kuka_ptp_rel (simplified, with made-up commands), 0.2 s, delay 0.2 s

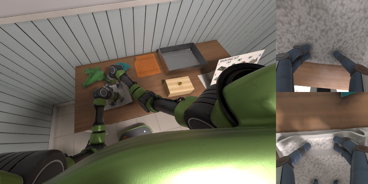R joints -23 26 66 38 -77 109, 580 64 22, 0 0 -100, 1 -100 0, 53, tips 0 -36 146, 12 34 146, -12 35 147. L joints -14 -5 106 38 -89 108, 422 63 22, 0 0 -100, 0 -100 0, 53, tips 0 36 146, 12 -35 146, -12 -35 147. Torso joints 701. Base. Camera 91 -18 835, 41 -13 -90, -31 -95 0

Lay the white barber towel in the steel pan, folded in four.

R: GRIP(39.5)
R: SET_thumb({thumb_x 0.0, thumb_y 11.8, thumb_z -2.2})
R: SET_index({index_x 0.0, index_y -8.8, index_z -1.2})
R: SET_middle({middle_x 0.0, middle_y -9.0, middle_z -1.3})
L: GRIP(40.4)
L: SET_thumb({thumb_x 0.0, thumb_y -12.0, thumb_z -2.1})
L: SET_index({index_x 0.0, index_y 8.9, index_z -1.8})
L: SET_middle({middle_x 0.0, middle_y 8.3, middle_z -1.2})
